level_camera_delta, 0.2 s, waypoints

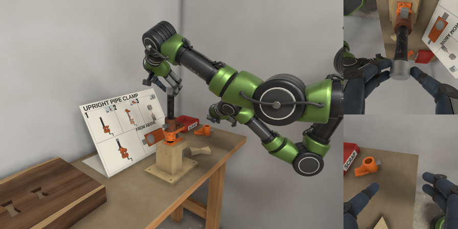R 249 383 992, 35 63 69, 91 -7 -40, 74, tips 0 -46 145, 12 45 147, -12 45 147. L -4 186 802, 38 79 48, -79 0 61, 31, tips 0 24 146, 12 -24 147, -12 -24 146. Base. Camera 528, 0 33 94, 100 -1 0

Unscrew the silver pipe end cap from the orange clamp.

R500500500500500500501t500500500i500499500m500499500 L500500500500500500481t500481492i500514495m500513496 B500500500
